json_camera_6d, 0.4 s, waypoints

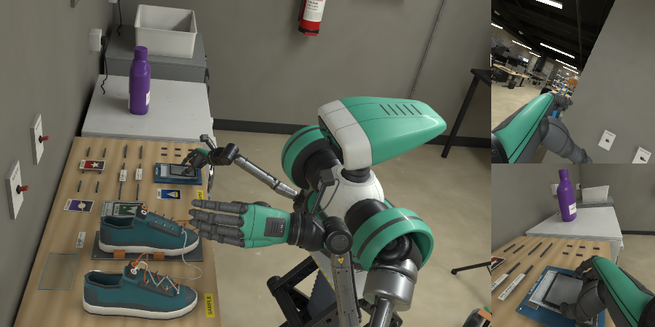R -232 16 1866, -77 59 25, -14 -54 83, 35, tips 16 14 125, 15 82 125, 6 45 63, -10 43 56, -22 42 51. L -52 79 911, -82 -16 56, 56 4 83, 96, tips 15 12 123, 21 -106 124, 4 -106 125, -13 -107 122, -28 -104 102. Base. Camera 1062, 15 -84 -53
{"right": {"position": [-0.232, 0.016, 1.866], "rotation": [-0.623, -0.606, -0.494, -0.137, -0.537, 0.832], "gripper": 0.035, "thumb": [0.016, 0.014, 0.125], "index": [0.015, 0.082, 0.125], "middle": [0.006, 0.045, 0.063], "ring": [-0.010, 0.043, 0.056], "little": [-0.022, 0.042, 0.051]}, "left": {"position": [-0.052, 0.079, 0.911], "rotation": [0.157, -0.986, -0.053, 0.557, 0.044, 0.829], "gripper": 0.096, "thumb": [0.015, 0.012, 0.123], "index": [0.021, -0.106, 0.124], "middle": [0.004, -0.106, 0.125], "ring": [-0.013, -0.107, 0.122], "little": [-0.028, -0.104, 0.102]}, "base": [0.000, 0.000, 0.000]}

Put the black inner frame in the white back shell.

{"right": {"position": [-0.232, 0.019, 1.865], "rotation": [-0.642, -0.590, -0.490, -0.137, -0.541, 0.830], "gripper": 0.019, "thumb": [0.016, 0.023, 0.124], "index": [0.016, 0.072, 0.124], "middle": [0.006, 0.045, 0.064], "ring": [-0.010, 0.043, 0.056], "little": [-0.021, 0.041, 0.052]}, "left": {"position": [-0.052, 0.079, 0.912], "rotation": [0.153, -0.987, -0.053, 0.558, 0.042, 0.829], "gripper": 0.096, "thumb": [0.015, 0.012, 0.123], "index": [0.021, -0.106, 0.124], "middle": [0.004, -0.106, 0.125], "ring": [-0.013, -0.107, 0.122], "little": [-0.028, -0.104, 0.102]}, "base": [0.000, 0.000, 0.000]}
